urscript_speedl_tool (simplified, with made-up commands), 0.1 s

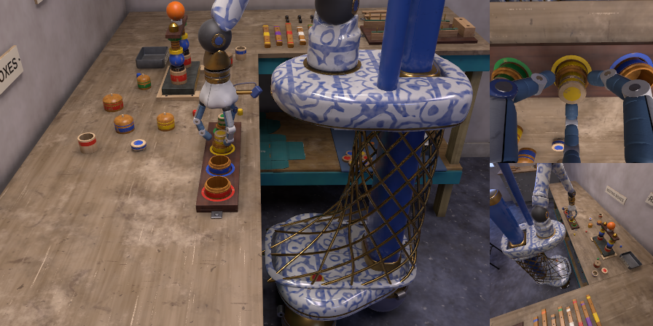R -72 617 1064, 1 100 0, -52 0 -85, 46, tips 0 -31 146, 27 16 146, -26 16 146. Base. Camera 1517, -1 55 83, 100 2 0

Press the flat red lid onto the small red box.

speedl(in_tool([-0.003, -0.009, -0.084, 0.00, 0.00, 0.00]), a=5)
rq_move(153)
set_thumb([0.000, 0.000, 0.000])
set_index([0.000, 0.000, 0.000])
set_middle([0.000, 0.000, 0.000])
set_base([0.000, 0.000, 0.00])
